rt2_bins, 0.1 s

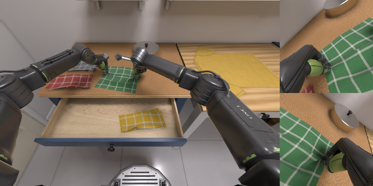R 640 18 821, -4 9 -100, 99 -14 -5, 0, tips 15 38 124, 16 52 126, 7 44 67, -9 40 60, -21 39 54. L 675 214 822, -3 -8 -100, -98 20 1, 0, tips 13 -41 126, 18 -54 126, 6 -44 66, -10 -40 59, -21 -40 53. Base. Head 0 50. Camera 101 1 1307, 64 0 -77, 0 -100 0

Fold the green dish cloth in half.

0 128 128 131 128 128 128 255 128 128 128 128 128 128 128 128 127 128 128 128 128 129 127 128 128 131 128 128 128 255 128 128 128 128 128 128 128 128 128 128 128 128 128 128 128 128 128 128 128 128
